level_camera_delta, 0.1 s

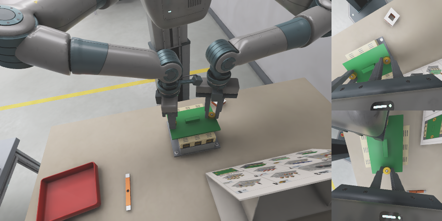R -25 557 393, -1 100 0, -4 0 -100, 26. L 125 558 420, 0 100 0, 99 0 -13, 26. Base. Camera 676, -7 78 63, 100 9 0

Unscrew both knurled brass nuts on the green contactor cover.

R500500499500500500510 L501500499500500500515 B500500500
